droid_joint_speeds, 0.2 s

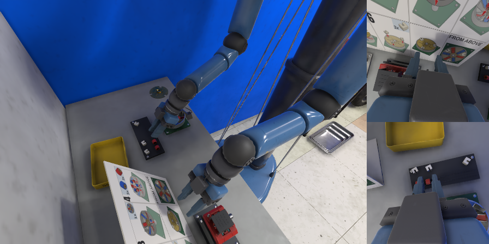R joints -23 7 81 -19 -53 32, 581 -63 76, 62 -1 -78, -2 -100 0, 22. L joints 5 3 94 0 -59 0, 591 261 125, 61 6 -79, 9 -100 -1, 40. Torso joints 845. Base. Camera 681 405 681, -29 -58 -76, -90 43 1

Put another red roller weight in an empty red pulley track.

[0.04, 0.11, -0.40, 0.04, 0.35, -0.10, 0.77, 0.00, 0.00, 0.01, 0.00, 0.00, 0.00, 0.58, 0.000, 0.000, 0.000, 0.00]
